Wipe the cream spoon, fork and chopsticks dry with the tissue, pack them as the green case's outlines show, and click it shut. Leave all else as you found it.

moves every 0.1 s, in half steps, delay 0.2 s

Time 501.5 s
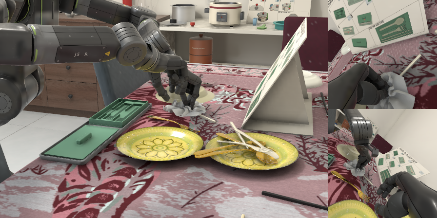C518 R506576515522594527559466573019t515530625i524564626m506564625r490540566l478539560e416531445 L521606578500600500406500467000t515459625i524450626m503454625r490457556l478458551e480549648

hold
L506500489
L512498478e505492472
L515498472
L515500474
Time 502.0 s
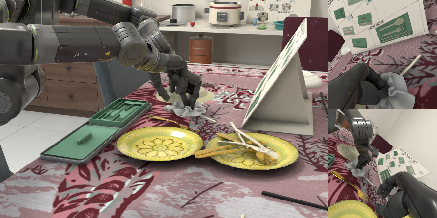C518 R506576516522594527559466573019t515530625i524564626m506564625r490540566l478539560e416531445 L522606577500600500405500467000t515459625i524450626m503454625r490457556l478458551e481548645

L515498474
L513498474
L515498474
L515498474
L515498474
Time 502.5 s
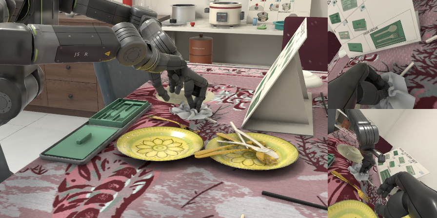C518 R506576515522594527559466573019t515530625i524564626m506564625r490540566l478539560e416531445 L526606570500600500405500467000t515459625i524450626m503454625r490457556l478458551e481548638

L514498476
L514498476
L514498476
L515498474
L513498474
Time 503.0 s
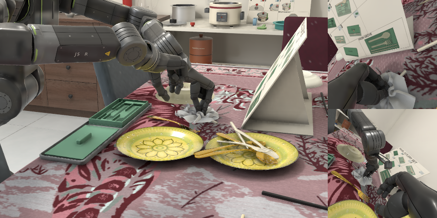C518 R506576515522594527559466573019t515530625i524564626m506564625r490540566l478539560e416531445 L530606563500600500405500467000t515459625i524450626m503454625r490457556l478458551e481548629

L514498476
L514498476
L514498476
L514498476
L514498476
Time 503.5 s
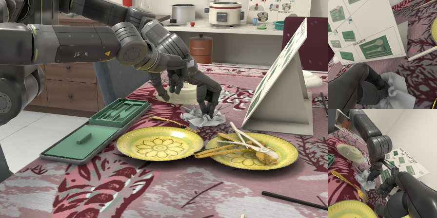C518 R506576515522594527559466573019t515530625i524564626m506564625r490540566l478539560e416531445 L534605556500600500405500467000t515459625i524450626m503454625r490457556l478458551e480547620

L513498474e493490460
L512498476e491490460
L514498478e489492459
L509498485
L503496494
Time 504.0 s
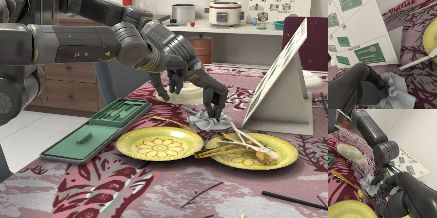C518 R506576515522594527559466573019t515530625i524564626m506564625r490540566l478539560e416531445 L538605549500600500405500467000t515459625i524450626m503454625r490457556l478458551e478545610

L497490506
L491484515
L485488528
L478496535
L480504531
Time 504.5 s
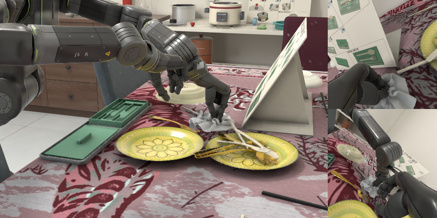C518 R506576515522594527559466573019t515530625i524564626m506564625r490540566l478539560e416531445 L538604549500600500405500468000t515459625i524450626m503454625r490457556l478458551e479544614

L486508522
L487508518
L486504522
L483500525
L483500529
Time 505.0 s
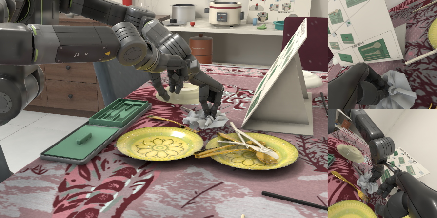C518 R506576515522594527559466573019t515530625i524564626m506564625r490540566l478539560e416531445 L534605556500600500405500467000t515459625i524450626m503454625r490457556l478458551e481547622

L483500527
L483500527
L483500527
L483500527e503496529
L483500527
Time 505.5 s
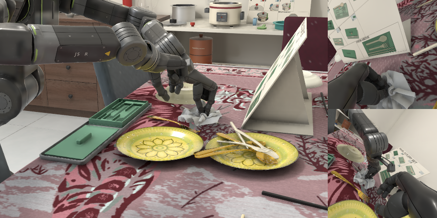C518 R506576515522594527559466573019t515530625i524564626m506564625r490540566l478539560e416531445 L530605562500600500405500467000t515459625i524450626m503454625r490457556l478458551e481548631

L483500529
L483500529
L483500529
L483500527
L483500527
